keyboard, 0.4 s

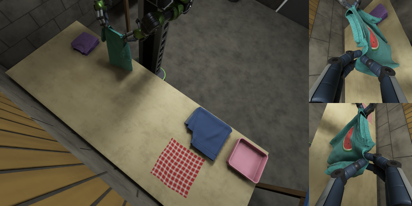R -249 757 802, 25 58 -77, -30 -71 -63, 0, tips 0 5 142, 12 16 146, -12 14 143. L -115 756 699, -81 58 6, 54 72 44, 0, tips 0 8 146, 12 -5 147, -12 -5 148. Base. Camera 1113, 8 93 35, 100 -8 0

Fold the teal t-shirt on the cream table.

R> d1 f20 s9 i1 q3 L> d1 f20 s9 e1 l1
